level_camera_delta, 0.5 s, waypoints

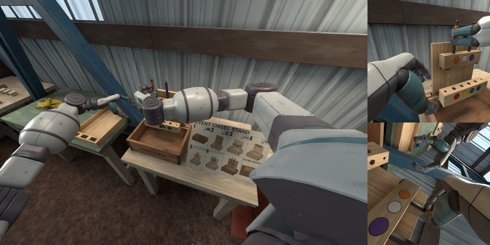R -175 345 616, 24 7 97, -97 3 24, 8, tips 22 44 153, 29 72 155, 6 72 154. L -337 476 601, 63 77 5, -37 36 -86, 69, tips 21 -13 153, 30 -102 154, 6 -103 154. Base. Head -32 44. Camera 735, 0 69 72, 100 0 0

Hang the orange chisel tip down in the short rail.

R500501499500500500498t500500500i500500500m500500500 L500500500500500500501t500500500i500500500m500499500 B500500500
